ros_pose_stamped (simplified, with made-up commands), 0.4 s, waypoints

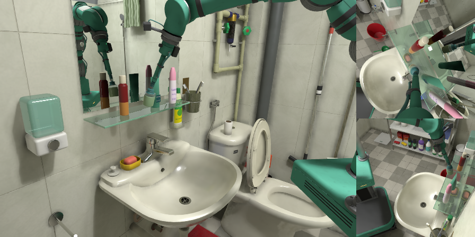R 415 658 1129, 24 34 -91, 83 41 38, 0. Camera -435 643 1303, 95 -11 -31, -11 -99 2
pose: {position: {x: 0.4148, y: 0.6580, z: 1.1287}, orientation: {x: 0.499, y: 0.839, z: 0.215, w: 0.018}}
gripper: {position: 0.0000}

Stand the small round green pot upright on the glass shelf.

pose: {position: {x: 0.4284, y: 0.6720, z: 1.1200}, orientation: {x: 0.504, y: 0.847, z: 0.167, w: 0.015}}
